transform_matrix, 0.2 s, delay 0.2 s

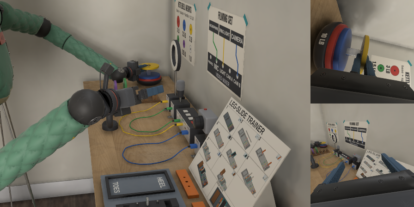R 563 -586 373, 83 56 -7, 55 -77 31, 110. L 885 655 105, 86 51 1, -1 -1 100, 11. Base. Camera 292 -1665 738, 26 91 -34, 96 -28 -1
right matrix: -0.119 0.551 0.826 0.563 0.300 -0.773 0.559 -0.586 0.946 0.315 -0.073 0.373; gripper: 0.110
left matrix: -0.515 -0.013 0.857 0.885 0.857 -0.006 0.515 0.655 -0.001 1.000 0.014 0.105; gripper: 0.011
base: 0.000 0.000 0.000

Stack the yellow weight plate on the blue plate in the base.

right matrix: -0.119 0.551 0.826 0.563 0.299 -0.773 0.559 -0.586 0.947 0.313 -0.073 0.372
left matrix: -0.515 -0.024 0.857 0.884 0.857 -0.013 0.515 0.655 -0.001 1.000 0.027 0.096; gripper: 0.000
